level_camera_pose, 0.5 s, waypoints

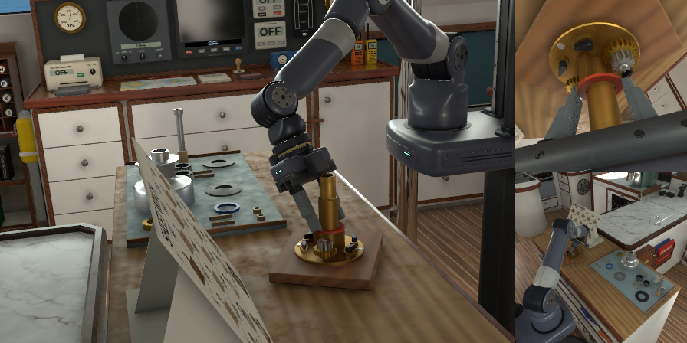R 96 428 1056, 36 85 -38, 72 1 69, 53. Base. Camera 1368, -2 30 95, 100 6 0
R524607514536585462572501569053 B500500500

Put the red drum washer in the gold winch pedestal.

R524607514536585462572500569065
